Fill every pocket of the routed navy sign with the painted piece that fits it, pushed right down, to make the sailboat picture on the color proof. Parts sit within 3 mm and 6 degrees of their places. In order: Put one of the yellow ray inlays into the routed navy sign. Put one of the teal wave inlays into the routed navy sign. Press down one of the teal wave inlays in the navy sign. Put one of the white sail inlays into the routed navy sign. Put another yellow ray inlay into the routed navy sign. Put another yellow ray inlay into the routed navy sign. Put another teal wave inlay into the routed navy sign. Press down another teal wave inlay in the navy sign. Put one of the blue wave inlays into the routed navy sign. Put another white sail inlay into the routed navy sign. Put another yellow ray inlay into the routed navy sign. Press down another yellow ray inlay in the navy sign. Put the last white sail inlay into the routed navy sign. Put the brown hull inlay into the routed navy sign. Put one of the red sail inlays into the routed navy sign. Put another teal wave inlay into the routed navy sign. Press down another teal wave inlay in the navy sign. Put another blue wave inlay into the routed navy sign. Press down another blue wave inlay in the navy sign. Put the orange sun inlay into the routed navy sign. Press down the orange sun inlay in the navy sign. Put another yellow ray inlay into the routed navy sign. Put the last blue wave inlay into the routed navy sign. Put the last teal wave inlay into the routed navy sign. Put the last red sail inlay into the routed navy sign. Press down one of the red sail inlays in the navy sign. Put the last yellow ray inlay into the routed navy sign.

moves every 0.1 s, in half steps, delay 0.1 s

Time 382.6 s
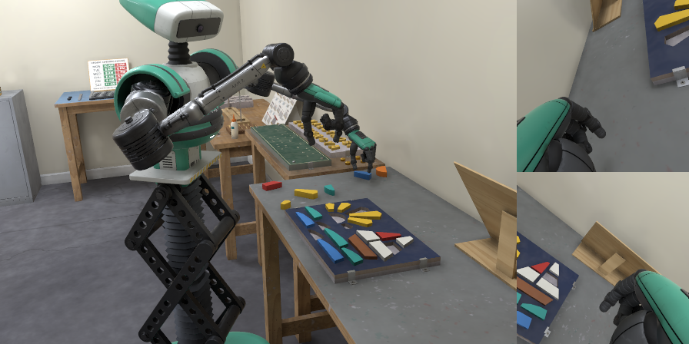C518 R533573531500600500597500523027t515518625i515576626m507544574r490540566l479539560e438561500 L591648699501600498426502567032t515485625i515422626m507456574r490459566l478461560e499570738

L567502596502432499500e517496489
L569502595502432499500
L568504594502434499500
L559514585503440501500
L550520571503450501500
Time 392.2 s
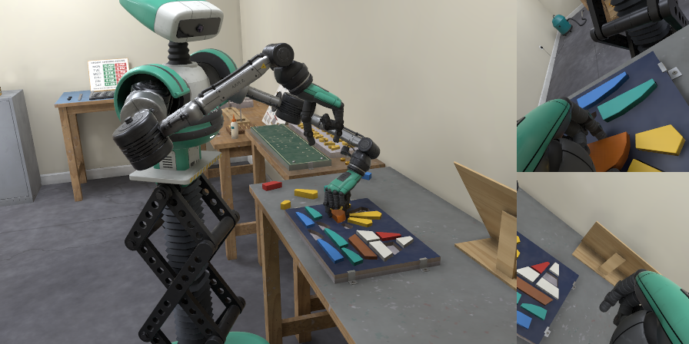C518 R533573531500600500597500523027t515518625i515576626m507544574r490540566l479539560e438561500 L553658620498600499590502543021t515478624i515428626m506456567r490459560l479460554e524586684

Lt500502500i500498500
Lt500502500i500498500
Lt500503500i500497500
Lt500506500i500496500m500500502r500500502l500500502
Lt500506500m500500505r500501503l500501503
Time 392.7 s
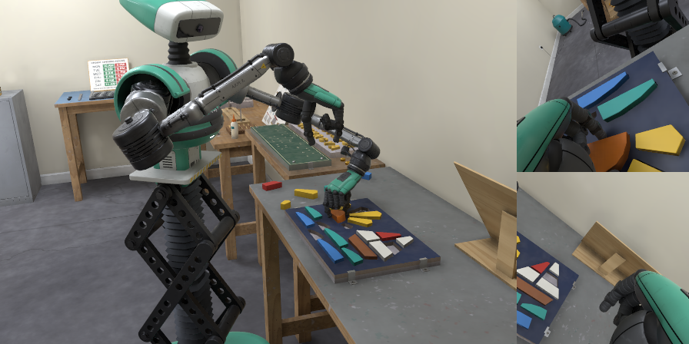C518 R533573531500600500597500523027t515518625i515576626m507544574r490540566l479539560e438561500 L553658620498600499590502543025t515480624i515425626m506456567r490459560l479460554e524586684

Lm500500506r500502503l500501504
Lt501501501m500500505r500501503
L500490500
L500470500t500499500r500500502l501500502
L500462500m500500501r500500502
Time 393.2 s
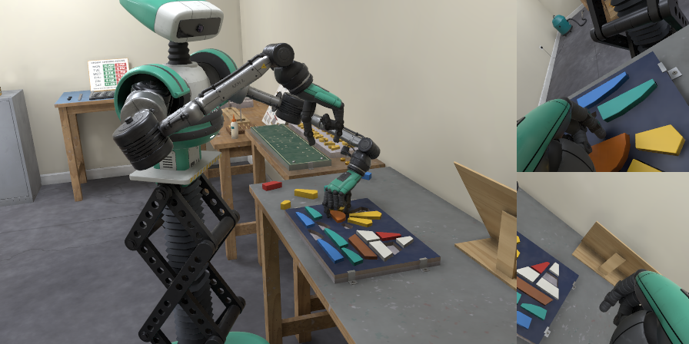C518 R534573531500600500597500523027t515518625i515576626m507544574r490540566l479539560e438561500 L553657620498600499590502543031t515485625i515422626m506456574r490460564l478461558e525586685

L500476500
L498492501500500500500r500499501
hold
Lt500496500i499505500
Lt500490500i499510500
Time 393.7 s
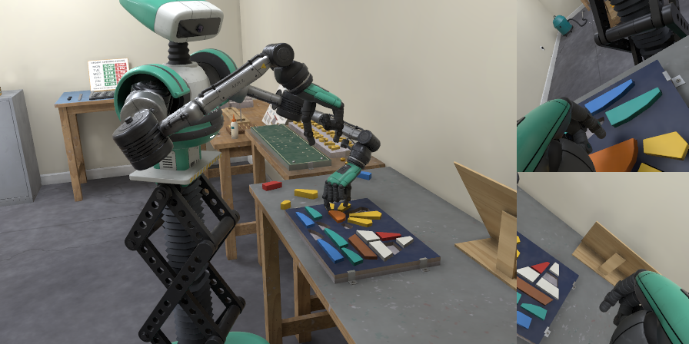C518 R533573531500600500597500523027t515518625i515576626m507544574r490540566l479539560e438561500 L553653620498600498590502543030t515484624i515422626m506456574r490460566l479461560e525585687

Lt500488500i500513500
L500500500t500489500i500507500
Lt500497500i500507500
Lt500497500
Li500505499
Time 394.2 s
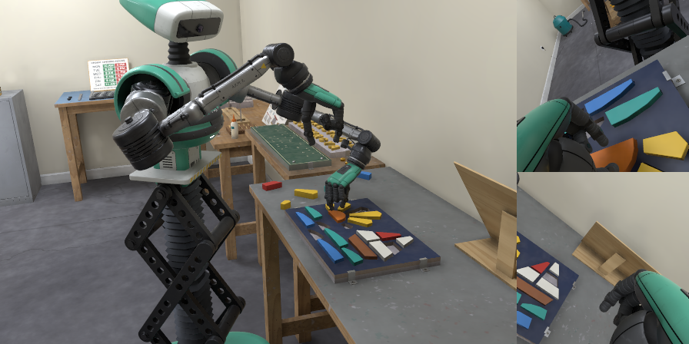C518 R533573531500600500597500523027t515518625i515576626m507544574r490540566l479539560e438561500 L553653620498600498590502543011t515472624i515436626m506456574r490460566l479461560e525585687

Lt500494499i501507498m500500497r500500497l500500498
L500504500t500498500i500500499m499500500r499500500l500500499
L500514500i500498500m500500501
L500520500l500500501
L500516500r500500501
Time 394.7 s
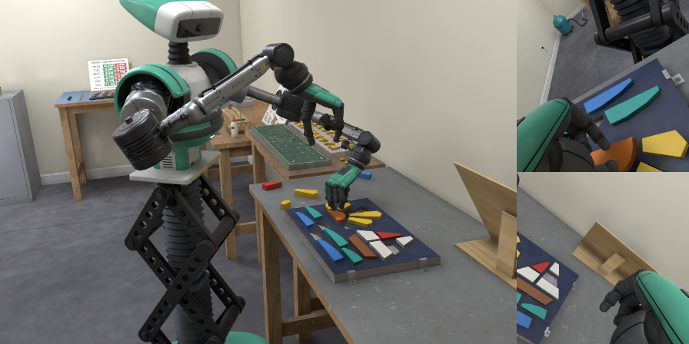C518 R533573531500600500597500523027t515518625i515576626m507544574r490540566l479539560e438561500 L553655619498600498590502543006t515469624i516439625m506456574r490460566l479461559e525586686

L500510500
hold
hold
hold
L498500501
L497480504
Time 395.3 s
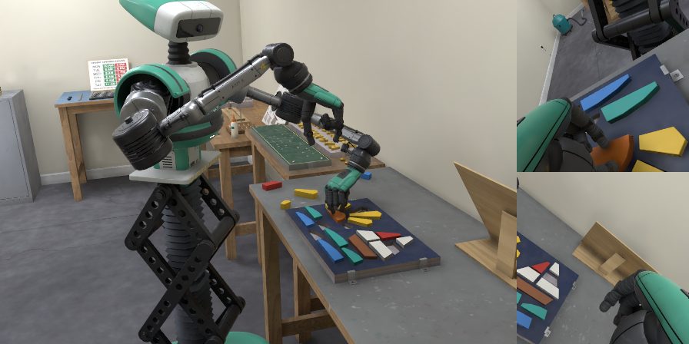C518 R533573531500600500597500523027t515518625i515576626m507544574r490540566l479539560e438561500 L553656619499600498590502543007t515469624i516438625m506456575r490460566l479461560e524586685

L495460513500496500500t500504500i499496500
L487460546500486500500t500509500i499490500
L475476586501474502500t500512500i499487500e474484615
L467492610499466503500e456482633
L462498619499464503500e441480629
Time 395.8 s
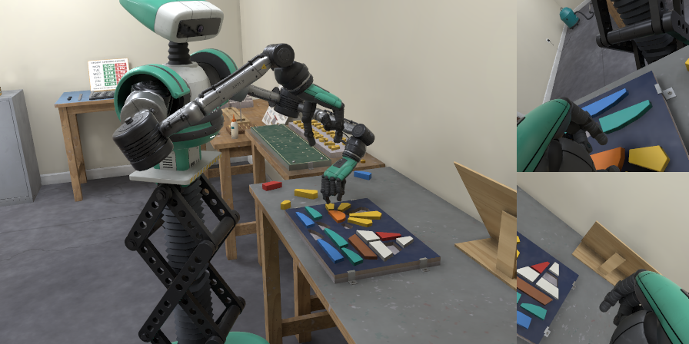C518 R534574530500600500597500523027t515518625i515576626m507544574r490540566l479539560e438561500 L550649632499600499583502555022t515478624i515427625m506456575r490460566l479461560e520582708

L462500619501464502500e430472621
L463500616501464502500e424464609
L462502617499464503500e420456595
L463502616499464503500
L468508607501468502500
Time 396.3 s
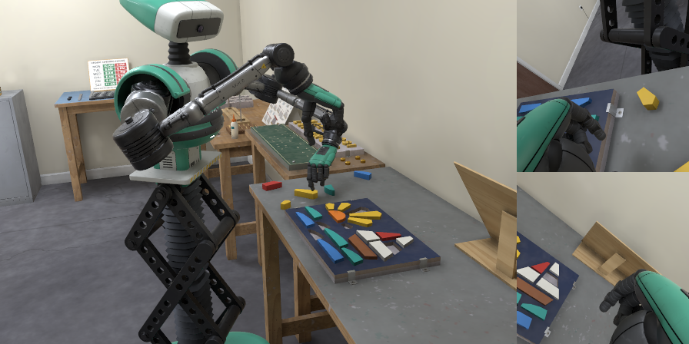C518 R534573530500600500597500523027t515518625i515576626m507544574r490540566l479539560e438561500 L540649664499600498560502580026t515481624i515425625m506456575r490460566l479461560e499571737

L473518591501474502500
L483528555501484502500
L494532523500492500500
L500522504500498500500
hold
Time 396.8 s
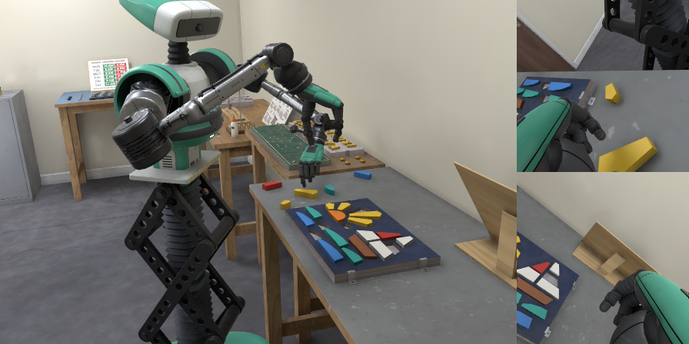C518 R533573531500600500597500523027t515518625i515576626m507544574r490540566l479539560e438561500 L535655681498600498545503589026t515481624i515425625m506456575r490460566l479461560e491567743

hold
hold
L500512500
L500526500t500498500i500502500
L500530500t501495499i501502500m500500499r500500499
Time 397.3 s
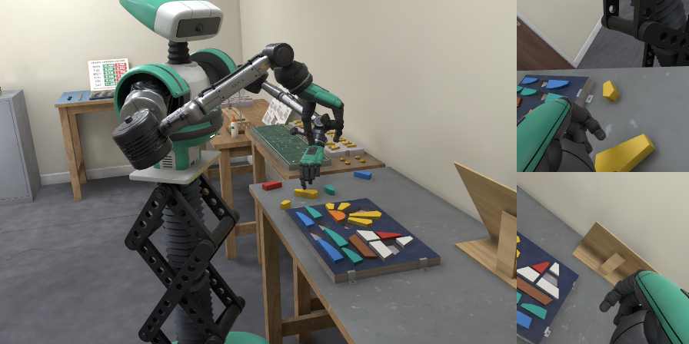C518 R533573531500600500597500523027t515518625i515576626m507544574r490540566l479539560e438561500 L535657681498600498545503589026t515481624i515425625m506456575r490460566l479461560e492568742

L498524501t501494499i501504500m500500497r500500497l500500498
L498514501t500496500i500503500m499500500r501500500l501500500
Lt500498501i500504501m500500501r500500501
Lt500498501l500500501
Lt500497500i500505500
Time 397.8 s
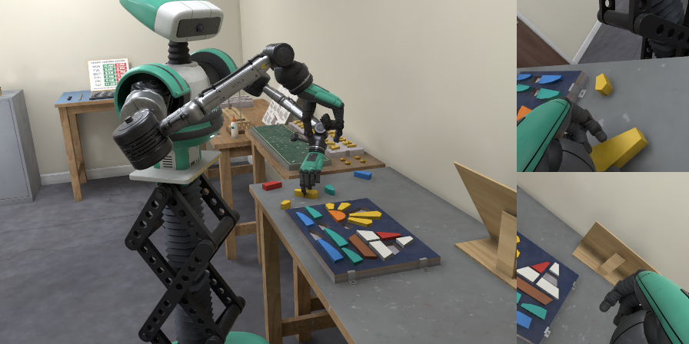C518 R533573531500600500597500523027t515518625i515576626m507544574r490540566l479539560e438561500 L535662681498600498545503589018t515476624i515429626m506456574r490460566l479461559e493570741

Lt500495500i500507500
Lt500499499i500503499
Lt500495499i500506499m500500499r500500498l501500499
L500496500t500494498i501506498m500500497r500500497l501500497
L500474500t500493499
L504452494500498500500m500500497r500500497l500500497
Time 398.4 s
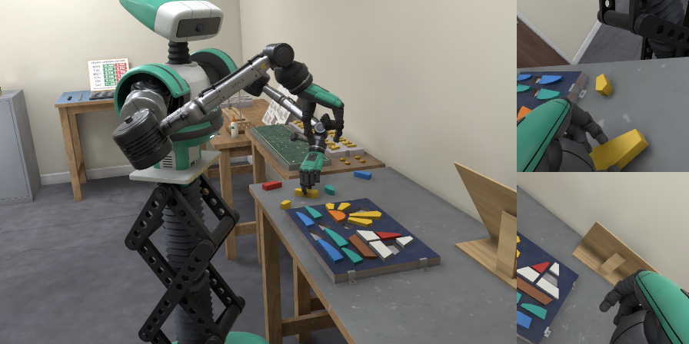C518 R534573531500600500597500523027t515518625i515576626m507544574r490540566l479539560e438561500 L535661681498600498546503589015t515475624i515432626m507456572r490460564l479461558e493570741

L519440471501484502500t500494499m500500497r500500497
L539442443501470502500m500500497l500499498
L556464419500458500500
L568488402500448500500m500500498r500499499
L574498397500444500500e549530463
